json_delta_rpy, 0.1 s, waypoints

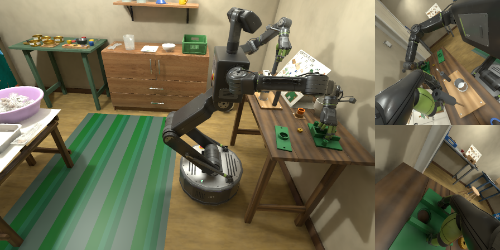R 535 -272 825, 0 0 -100, -21 -98 0, 65, tips 15 6 125, 24 86 125, 6 86 125, -10 41 58, -21 40 52. L 356 183 1061, -2 -1 -100, 1 100 -1, 20, tips 14 -28 124, 23 -63 125, 6 -63 125, -10 -43 56, -22 -42 51. Base. Camera -180 -1146 1476, -2 80 -60, 100 5 3

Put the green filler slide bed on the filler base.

{"right": {"position": {"x": 0.1, "y": 0.1, "z": 25.7}, "rotation": {"roll": 0.1, "pitch": -0.1, "yaw": 0.5}, "grip": 0.53, "thumb": {"thumb_x": 0.8, "thumb_y": 16.0, "thumb_z": -0.9}, "index": {"index_x": -0.9, "index_y": -8.5, "index_z": -0.1}, "middle": {"middle_x": -0.2, "middle_y": -8.5, "middle_z": -1.0}, "ring": {"ring_x": -1.0, "ring_y": 1.0, "ring_z": -2.0}, "little": {"little_x": 0.3, "little_y": 0.2, "little_z": -0.3}}, "left": {"position": {"x": -0.8, "y": -0.4, "z": -49.3}, "rotation": {"roll": -0.1, "pitch": 0.0, "yaw": 0.0}, "grip": 0.05, "thumb": {"thumb_x": 1.7, "thumb_y": -14.8, "thumb_z": -4.0}, "index": {"index_x": -0.3, "index_y": 6.6, "index_z": -2.2}, "middle": {"middle_x": -0.1, "middle_y": 6.8, "middle_z": -2.7}, "ring": {"ring_x": -0.1, "ring_y": -0.2, "ring_z": 0.0}, "little": {"little_x": 0.7, "little_y": 0.9, "little_z": 0.7}}, "base": {"forward": 0.8, "left": -0.3, "turn_left": 0.0}}
